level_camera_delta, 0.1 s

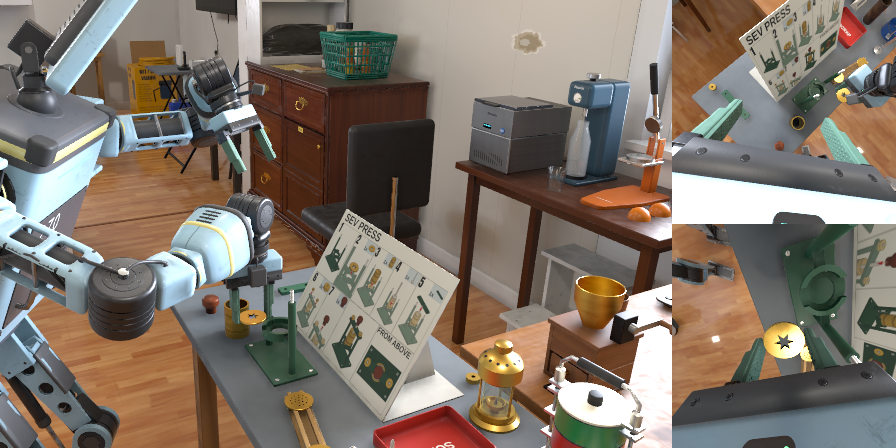R -151 615 1116, 0 100 -1, 89 0 45, 55. L -170 378 1382, 47 85 -23, -45 1 -89, 110. Base. Camera 765, 1 35 94, 100 -2 0

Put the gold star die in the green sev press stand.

R519507540500496500496 L500500500 B500500500
